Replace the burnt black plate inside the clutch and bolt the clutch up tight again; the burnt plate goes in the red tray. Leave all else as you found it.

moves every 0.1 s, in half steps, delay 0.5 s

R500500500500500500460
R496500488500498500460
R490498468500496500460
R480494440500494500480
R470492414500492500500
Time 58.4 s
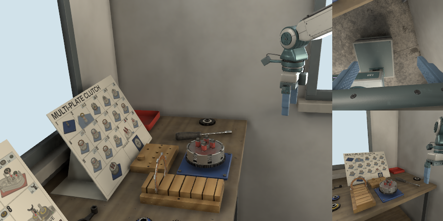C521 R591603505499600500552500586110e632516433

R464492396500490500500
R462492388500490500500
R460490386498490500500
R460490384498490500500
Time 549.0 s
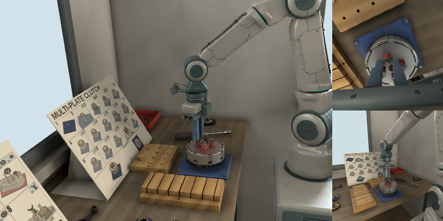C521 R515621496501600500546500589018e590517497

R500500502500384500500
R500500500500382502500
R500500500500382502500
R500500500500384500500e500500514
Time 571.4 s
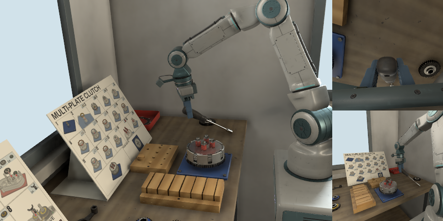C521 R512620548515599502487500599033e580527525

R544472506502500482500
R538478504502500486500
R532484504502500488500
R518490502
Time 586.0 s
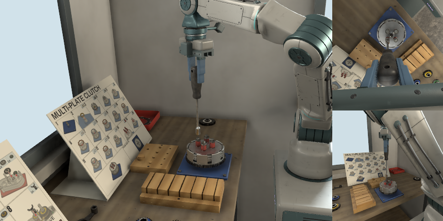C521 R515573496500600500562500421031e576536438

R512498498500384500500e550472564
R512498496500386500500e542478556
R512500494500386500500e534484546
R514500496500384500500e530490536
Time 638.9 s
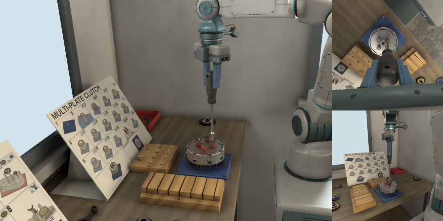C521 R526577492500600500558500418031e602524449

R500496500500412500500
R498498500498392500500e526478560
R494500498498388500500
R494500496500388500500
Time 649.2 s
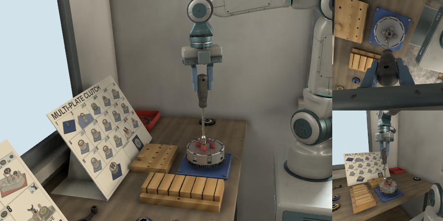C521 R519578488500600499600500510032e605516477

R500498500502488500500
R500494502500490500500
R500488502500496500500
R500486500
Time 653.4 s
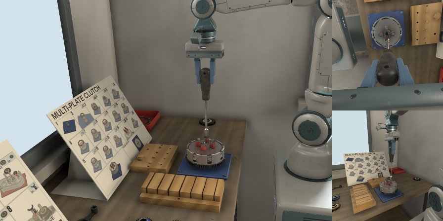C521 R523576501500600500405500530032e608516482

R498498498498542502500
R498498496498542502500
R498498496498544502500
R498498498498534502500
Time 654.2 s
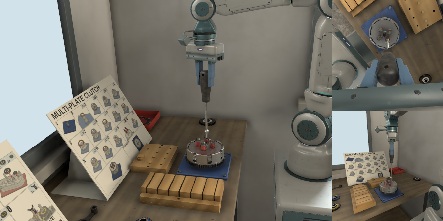C521 R523578500500600500430500571032e608516481

R500498498498510502500
R498498498498526500500
R498498498498536500500
R500498500498540502500
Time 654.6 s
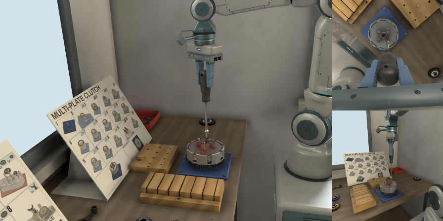C521 R522578500500600500441500581032e608516481

R500498500498542502500
R500498500498542502500
R498498500498540502500
R500498498498540502500
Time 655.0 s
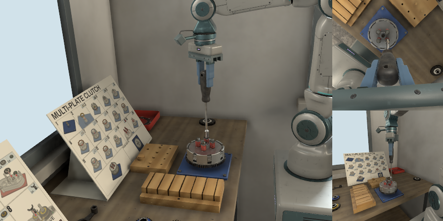C521 R522578500500600501448500586032e608516481

R498498498498540502500
R498498500498542502500
R498498500498536502500e498502490
R500498500498524502500
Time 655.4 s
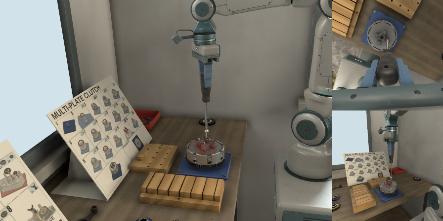C521 R523578500500600500480500598032e608516480

R500498498500518502500
R498498498500516502500
R498498500498514502500
R498498500498514502500
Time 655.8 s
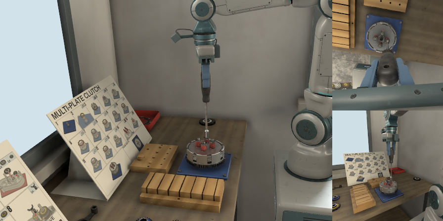C521 R523578500500600501506499600032e607516480

R500498500498516502500
R500498500498516502500
R500500500500500500500
hold
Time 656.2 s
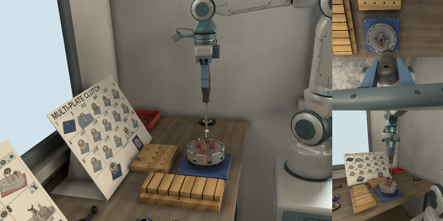C521 R523578500500600501521499598032e607516479

hold
hold
hold
R500498500500506500500
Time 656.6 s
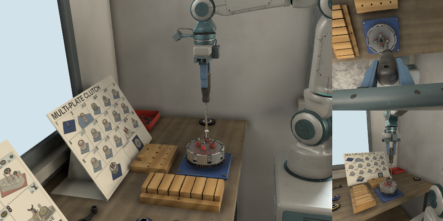C521 R523578500500600500530500595032e607516479

R500498500500514500500
R500500500500518500500
R500500500500522500500
R500500500500522500500
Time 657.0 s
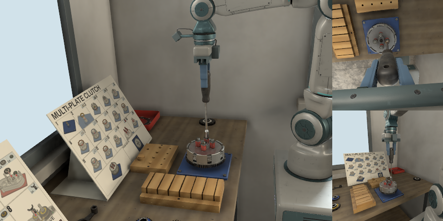C521 R522578500501600500528499596032e607516479

R500500500500520500500
R500500500500516500500
R500500502500512500500
R500500502500510500500
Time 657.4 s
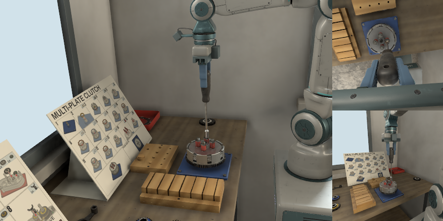C521 R523578500501600500536499593032e607516479

R500500500500508500500
R500500500500508500500
R500500500500510500500
R500500502500512500500
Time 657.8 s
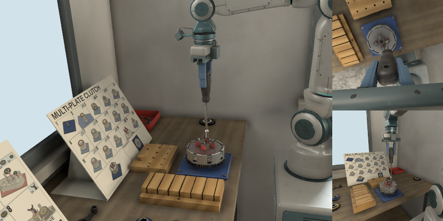C521 R523578500501600501547499588032e607516479

R500500500500500500500
hold
hold
hold
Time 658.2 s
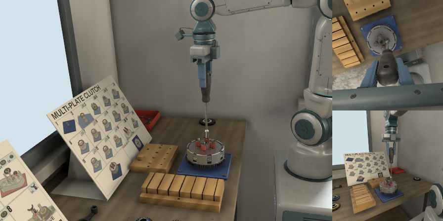C521 R523578500501600500549499587032e607516479

hold
R500500500500494500500
R500498500500488500500
R500494500500490500500
R500490500
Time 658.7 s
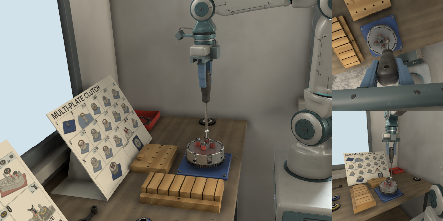C521 R523578500501600500549499587032e607516479

R500488500500498500500
R500488500
R500488500
R500488500500496500500
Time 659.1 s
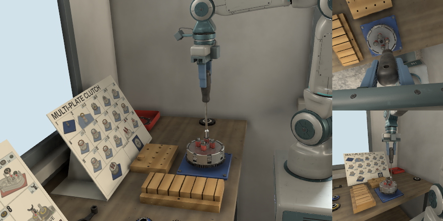C521 R523577500501600500544499590032e607516479

R496492498500474500500
R490498496500450500500
R484500492500438500500
R480500490500438500500
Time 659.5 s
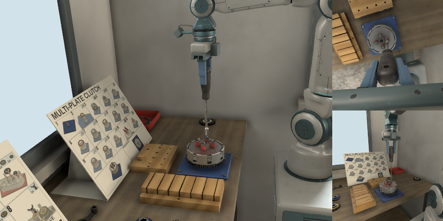C521 R522575500501600500543499590032e607516479

R476500490500438502500
R476500490498438502500
R482502492498438500500
R488502494500438500500
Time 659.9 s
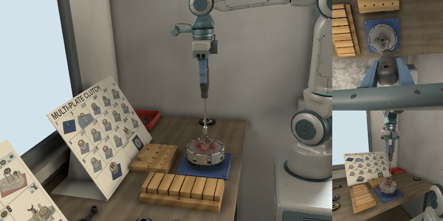C521 R521574499501600501519499598032e606516480

R494502496500438500500
R500502500500442500500
R500502502500464500500
hold
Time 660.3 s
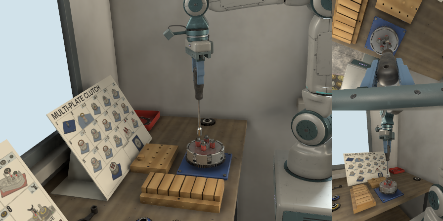C521 R516574497500600500473500596032e603516484

hold
hold
hold
R500500500500498500500
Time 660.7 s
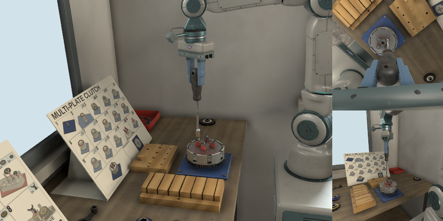C521 R515575497500600500435500576032e602516486

R500504500
R500508500
R500508500
R500510500
R502510500
R500506500500510500500
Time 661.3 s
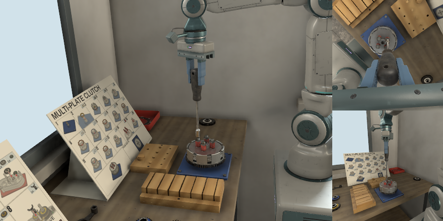C521 R515575497500600500433500574032e602516486

R500500500500520500500
R500500500500516500500
hold
hold
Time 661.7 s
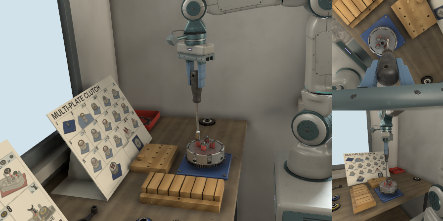C521 R515577496500600500433500574032e602516486

R500500500498510500500
R500500500498518500500
R500500500498520500500
R500500500498520500500
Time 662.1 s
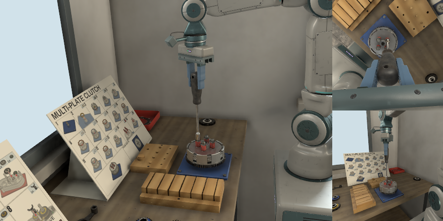C521 R515578496500600501439500579032e602516486

R500500500500522500500
R500500500500500500500
hold
hold
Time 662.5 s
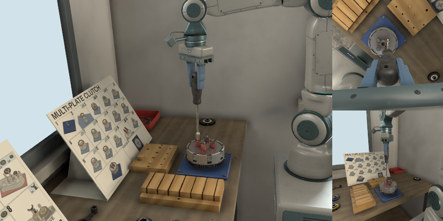C521 R515578496500600500444500583032e602516486

hold
R500498500
hold
R500498500500494500500
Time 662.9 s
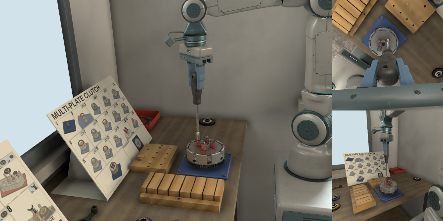C521 R515578496500600500449500586032e602516486

R500500500500488500500
R500496500500490500500
R500490500
R500488500
R500488500
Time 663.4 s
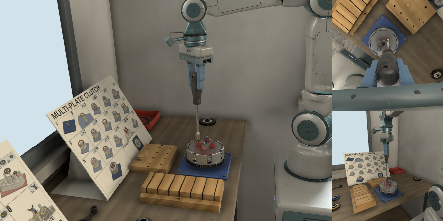C521 R515578496500600500448500585032e602516486

R500488500
R500486500
R506490500
R514496498
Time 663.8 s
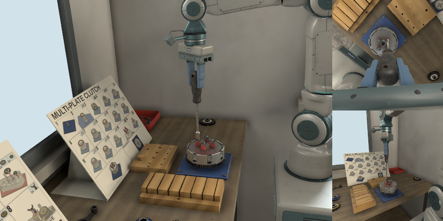C521 R515576496500600500443500582032e602516486

R522500492500502500500
R530500490
R536498488500502500500
R538498488500502500500
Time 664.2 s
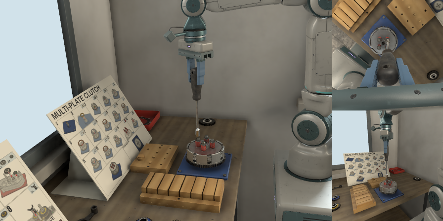C521 R515574496500600500443500582032e602516486

R530500490500502500500
R522502494500504500500
R512502498
R504502500
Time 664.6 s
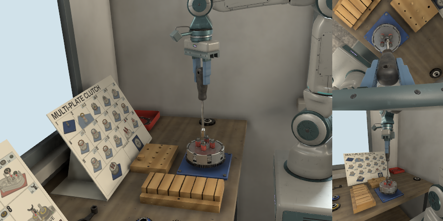C521 R520574495500600500444500583032e606516482

R500502500
R500500500500502500500
hold
hold
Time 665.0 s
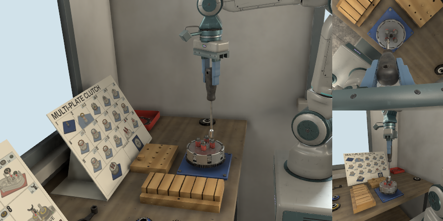C521 R526574493500600500446500584032e612516477

R500500500
R500502500500502500500
R502504498500506500500
R502506498500506500500
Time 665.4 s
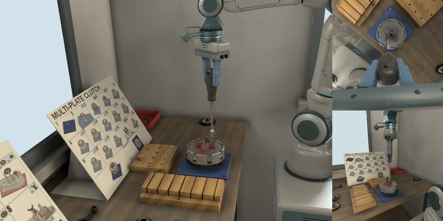C521 R527574493500600500447500584032e613516477

R500508500
R498510500
R500510500
R500506500500508500500
R500502500500518500500
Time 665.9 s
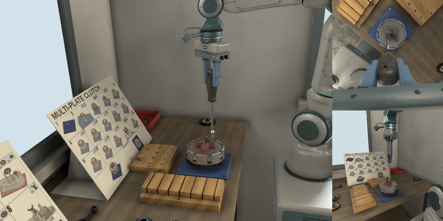C521 R527575493500600500449500586032e613517476

R500500500500518500500
hold
hold
R500500500498512500500
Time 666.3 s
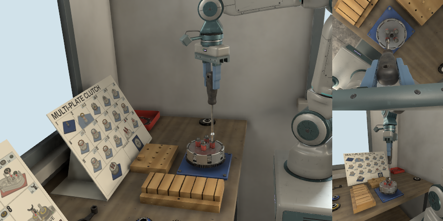C521 R527577493500600501450499587032e613517476

R500500500498518500500
R500500500500520500500
R500500500500524500500
R500500500500498500500
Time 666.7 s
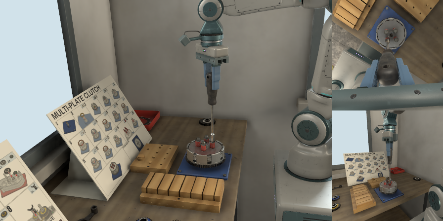C521 R527577493500600501457499590032e613517476

hold
hold
hold
hold
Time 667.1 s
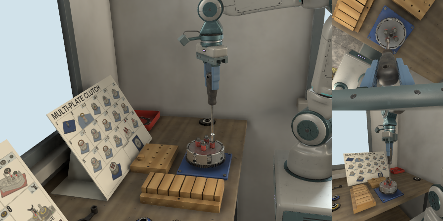C521 R527577492500600501465499594033e613517476

R500498500500492500500
R500498500500486500500
R500494500500488500500
R500490502
R500488502
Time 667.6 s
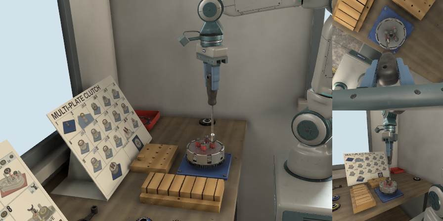C521 R527578492500600501463499593033e613517476

R500488500
R500488500
R500486500
R498478504500504496500
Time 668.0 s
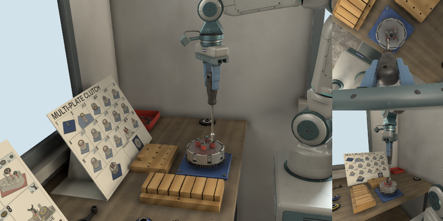C521 R527577492500600501456499590033e613516477

R496472512500508492500
R498488536502510490500
R506510558502512488500
R512530580502512484500
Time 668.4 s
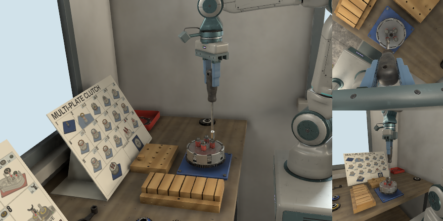C521 R527575493500600501456499590033e613516477

R516544596504510480500
R518550604504510478500
R518550604504510480500
R518552604506510480500
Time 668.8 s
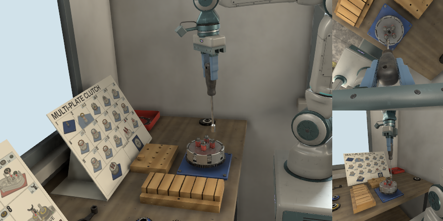C521 R526571496505600501460501592033e609516480

R520554604506508480500
R520554602506508480500
R518552598506510482500
R512552578506510484500
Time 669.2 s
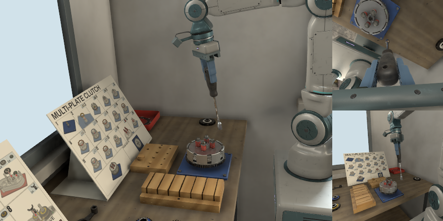C521 R529579516519598503468504595033e601516488

R506550556506510486500
R502542530506508492500
R500532510506508496500e488508522
R500516500
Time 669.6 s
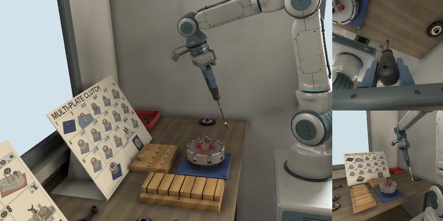C521 R533591538533594505476504597033e591518501

R498506498
hold
hold
R488504500500500504508
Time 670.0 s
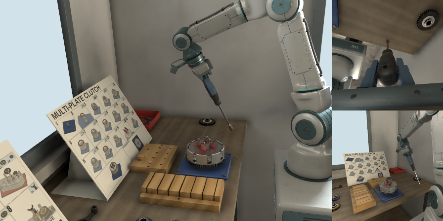C521 R534601551543590505483502599033e583521511

R474512498498500508500
R464520496498500512500
R458526494498500516500
R456532494498500518500
